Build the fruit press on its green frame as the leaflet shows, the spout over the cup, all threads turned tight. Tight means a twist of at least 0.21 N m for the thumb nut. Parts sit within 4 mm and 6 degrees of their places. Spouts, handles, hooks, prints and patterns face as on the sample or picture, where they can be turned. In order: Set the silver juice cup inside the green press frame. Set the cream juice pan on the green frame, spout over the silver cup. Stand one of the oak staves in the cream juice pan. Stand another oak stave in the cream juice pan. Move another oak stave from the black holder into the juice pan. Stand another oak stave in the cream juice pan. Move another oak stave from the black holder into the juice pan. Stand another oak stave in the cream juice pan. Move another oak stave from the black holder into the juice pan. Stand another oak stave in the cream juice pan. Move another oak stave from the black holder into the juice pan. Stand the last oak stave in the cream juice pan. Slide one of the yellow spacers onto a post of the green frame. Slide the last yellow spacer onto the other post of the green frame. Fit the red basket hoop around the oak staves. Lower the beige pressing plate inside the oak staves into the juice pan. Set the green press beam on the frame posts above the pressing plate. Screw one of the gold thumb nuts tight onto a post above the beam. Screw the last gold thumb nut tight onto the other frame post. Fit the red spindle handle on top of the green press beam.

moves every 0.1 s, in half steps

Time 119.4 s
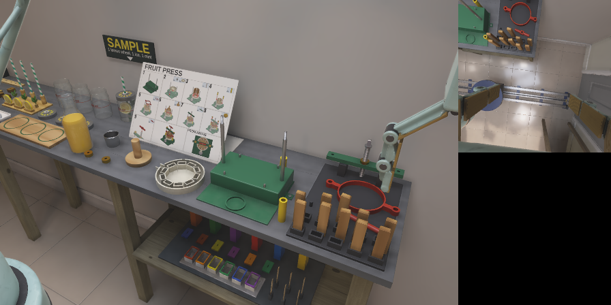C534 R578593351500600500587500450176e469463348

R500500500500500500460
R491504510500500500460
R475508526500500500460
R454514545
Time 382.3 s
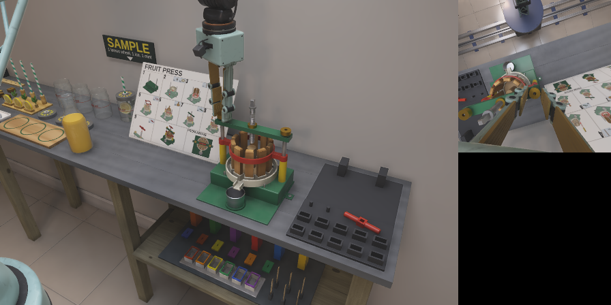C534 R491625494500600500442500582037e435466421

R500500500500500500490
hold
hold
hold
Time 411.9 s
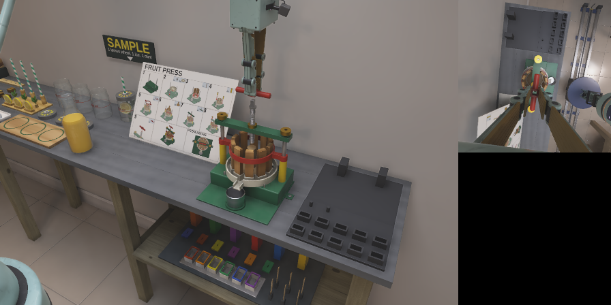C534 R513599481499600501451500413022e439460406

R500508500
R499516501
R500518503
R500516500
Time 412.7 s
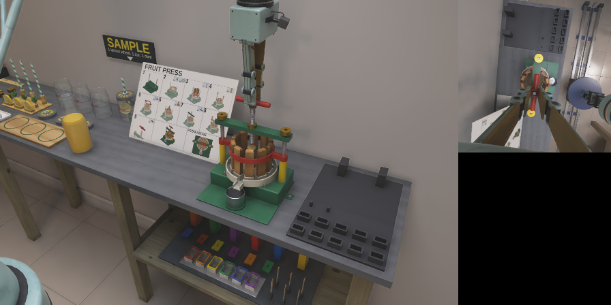C534 R513607481499600500451500413022e442462409

R500508500
hold
hold
R500502500500498500513
hold
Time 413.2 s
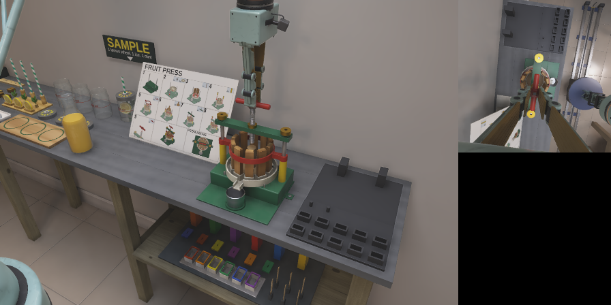C534 R513607481500600501451500413022e442463409

hold
hold
hold
hold
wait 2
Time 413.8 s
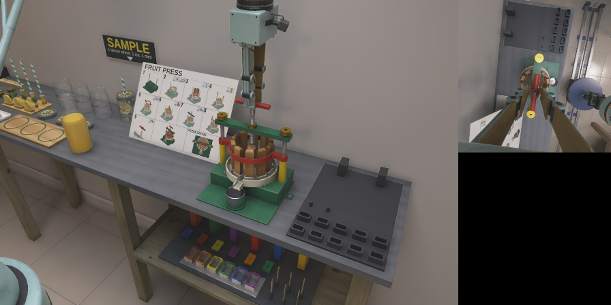C534 R513608481500600501451500413035e442463409

R500482500
R500460500500500500540
R500436500500500500540
R500422497500500500540
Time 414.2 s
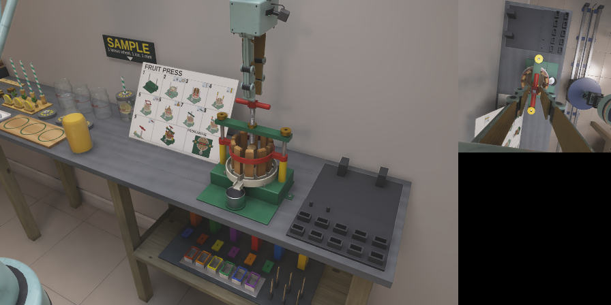C534 R513600481500600501451501413036e440460406

R491418484499500501540
R480428466499500501537
R470456449
R465480437
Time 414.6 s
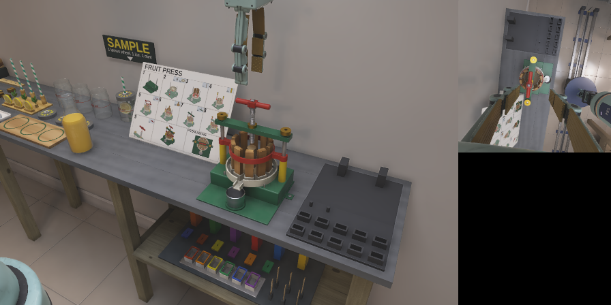C534 R509585475500600501451501413085e432454398

R471494445
R481498464
R491502484
hold
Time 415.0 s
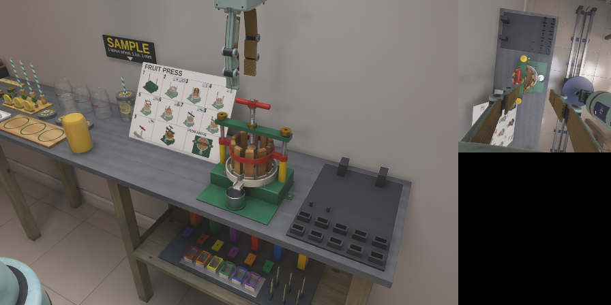C534 R504584466500600501451501413085e427450391

hold
hold
hold
hold
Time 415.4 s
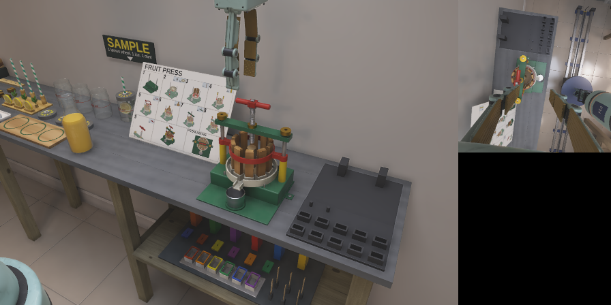C534 R504584466499600500451500413085e428450392

hold
hold
hold
hold
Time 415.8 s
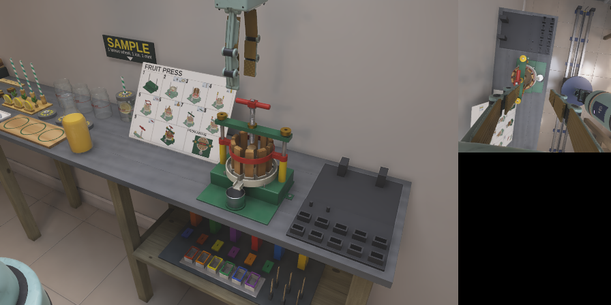C534 R504584466499600500451500413085e428450392

hold
hold
hold
hold
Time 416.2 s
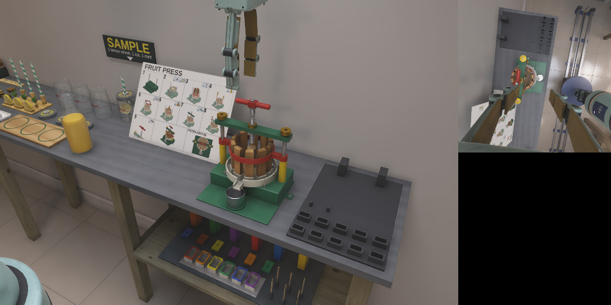C534 R504584466499600500451500413085e428450392

done
